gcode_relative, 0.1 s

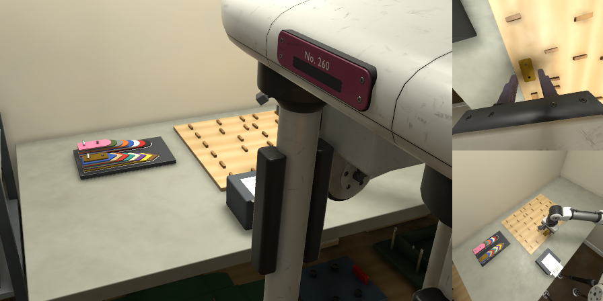R 613 -155 67, -1 0 -100, 100 -3 -1, 42. Base. Camera -343 438 620, 82 -35 -45, -39 -92 1

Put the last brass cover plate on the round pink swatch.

G91 G1 X-0.3 Y-0.2 Z-0.4
